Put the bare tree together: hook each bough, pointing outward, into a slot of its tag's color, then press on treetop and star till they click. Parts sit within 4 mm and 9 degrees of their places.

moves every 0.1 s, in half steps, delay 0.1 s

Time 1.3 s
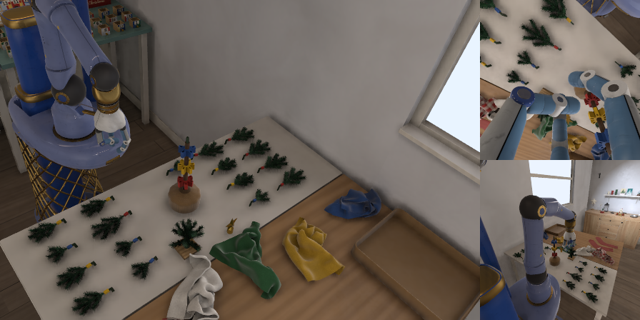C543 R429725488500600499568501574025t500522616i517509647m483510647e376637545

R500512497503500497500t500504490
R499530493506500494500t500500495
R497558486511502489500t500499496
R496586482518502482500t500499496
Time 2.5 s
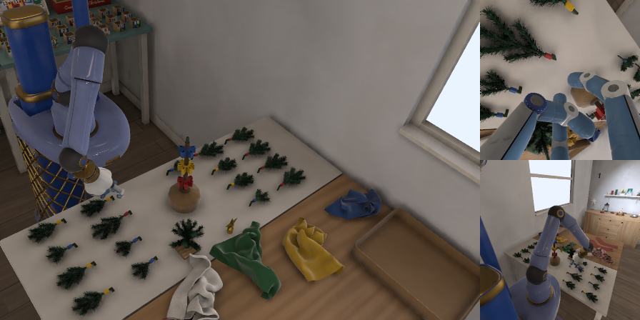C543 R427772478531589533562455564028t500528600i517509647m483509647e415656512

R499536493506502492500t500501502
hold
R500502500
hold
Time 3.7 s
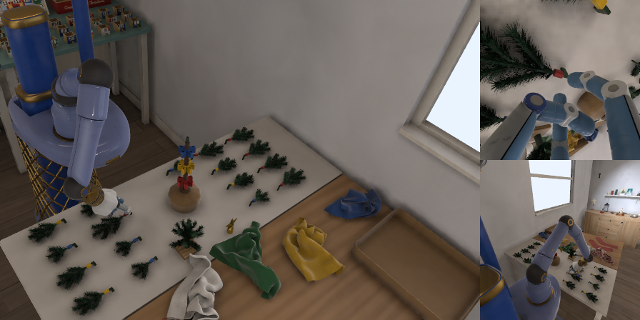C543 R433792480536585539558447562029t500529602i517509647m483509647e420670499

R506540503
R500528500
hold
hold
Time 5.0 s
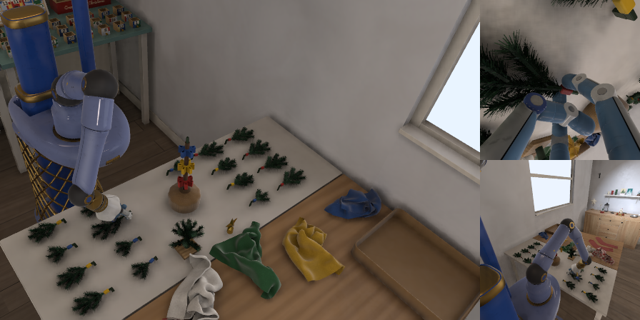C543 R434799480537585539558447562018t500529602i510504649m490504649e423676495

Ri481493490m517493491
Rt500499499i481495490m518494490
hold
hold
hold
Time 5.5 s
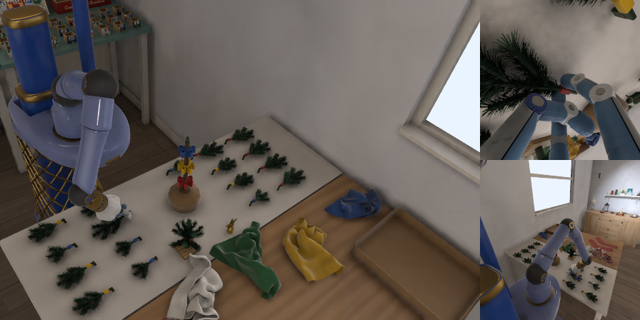C543 R434799480537585539558447562016t500528601i510504649m490503648e423676495

R499500499
R499486499
R501470501
R511450506499500501500
R524432507497502503500
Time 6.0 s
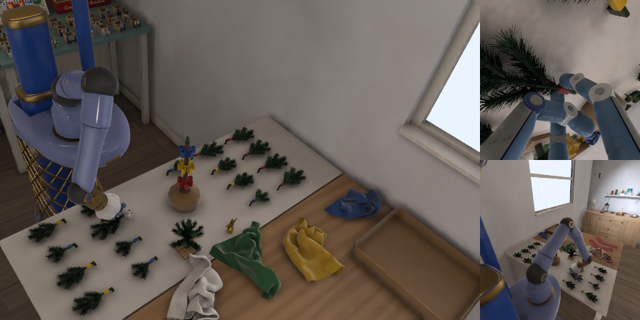C543 R434796480537585539558447562016t500528601i510502648m490502648e422673497

R545414514494504506500e501436575
R565402523493504507500e501430595
R578402530493504510500
R583404530493506510500
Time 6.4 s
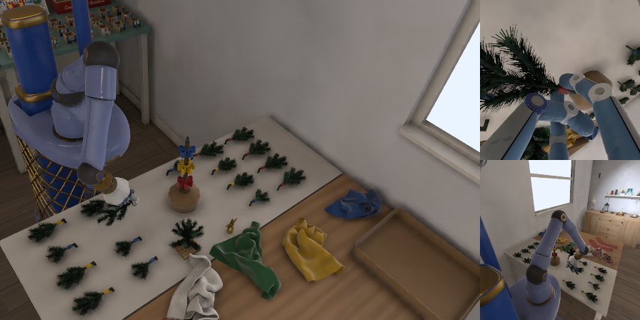C543 R445776484534588533562453563016t500528601i510502648m490502648e421656518

R588412532493506510500
R589422536491506508500
R579450537494506506500
R565480537497504503500e513498535
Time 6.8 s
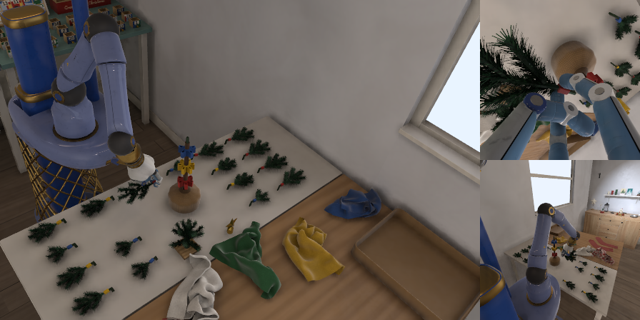C543 R461760490529592527567461563016t500528601i510502648m490502648e418650530

R547508530499502501500
R532522524
R515518513
hold
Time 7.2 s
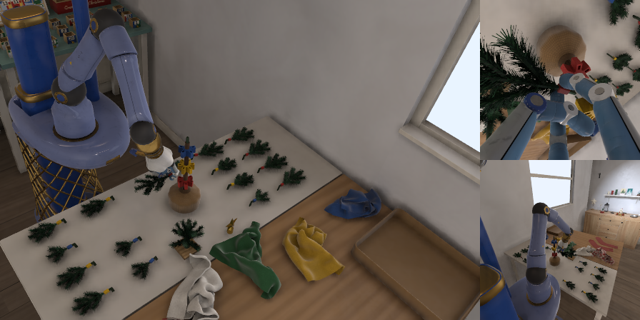C543 R472760496528593525569463562016t500528602i510502648m490502648e422651535

R500500500500500500500
hold
hold
R510512501499494499500
R518524504497490497500
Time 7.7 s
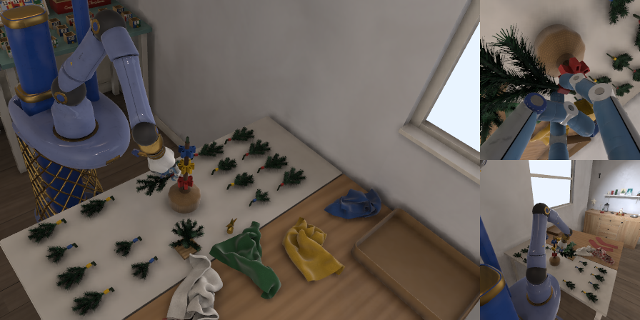C543 R473761497528593525569463562016t500528601i510502648m490502648e423652535

R518524504497492497500
R508518506
R503512503
R501508501
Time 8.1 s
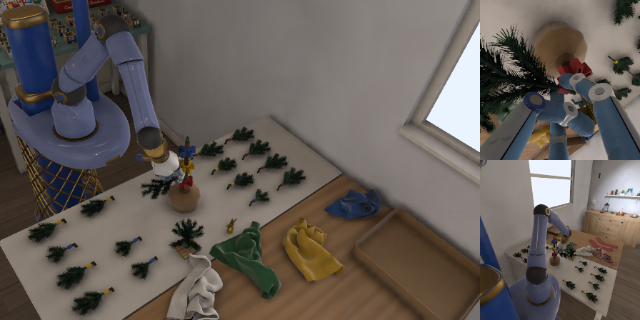C543 R476766498528593525565463566016t500528602i510502648m490502648e426654534

R501508501499500501500
R500508503
hold
hold
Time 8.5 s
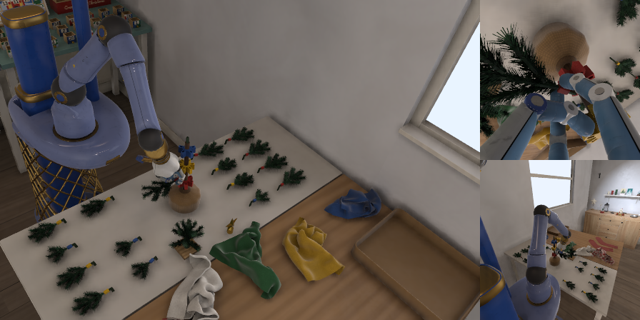C543 R476767498527593524566464566016t500528601i510502648m490502648e427654534

hold
R501504499504500499500
R501508499509500497500
R501510499509500497500
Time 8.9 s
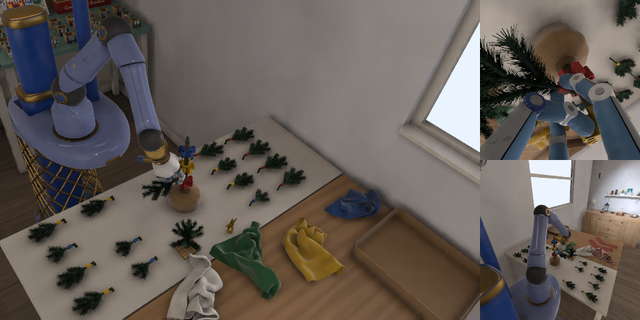C543 R476768498528593525565463566016t500528601i510502648m490502648e427655533

R501510501
R501510501
R501510501
R501510501
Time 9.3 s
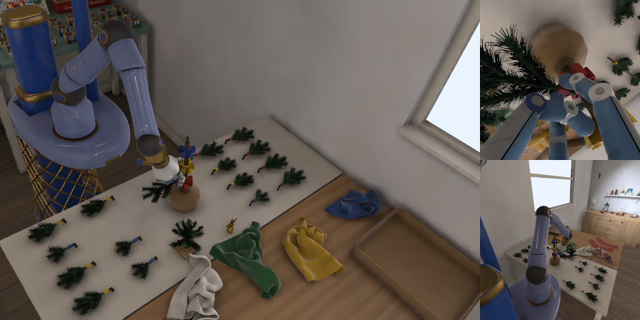C543 R477769498529591529565459564015t500528602i510502648m490501647e428656531

Rt500500499i496504498m504505499
Ri494506497m506508498
Ri492507496m508510497
Rt500501501i489506495m511509495
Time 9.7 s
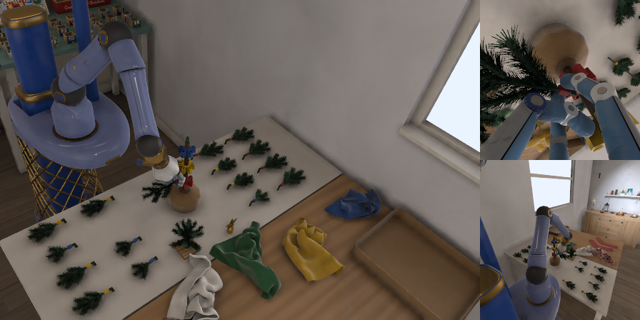C543 R476770498529591529565459564017t500528600i510505647m490504647e428656530

R504496504497502500500i486504495m514507495
R503490506494504500500t500500501i483501495m516504495
R503494506
R503502503
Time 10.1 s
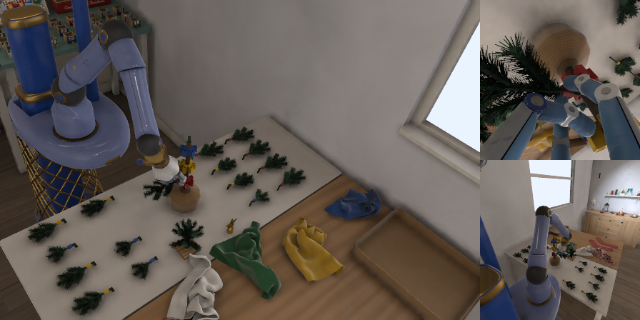C543 R476769499529592526566461564020t500528601i510508648m490508648e427655532

R504506501
R503508503
R503510503t500498497i495494497m505493497
R504510504t500496499i493492495m508490496
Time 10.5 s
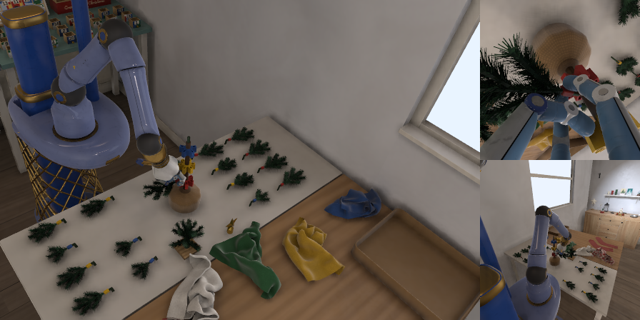C543 R476770498529592526566461564019t500528602i510507648m490508648e428656532

Rt500497498i490491493m511489494
Rt500501500i487495493m514493493
Rt500503501i484499493m516498492
Rt500503503i481502493m518502492
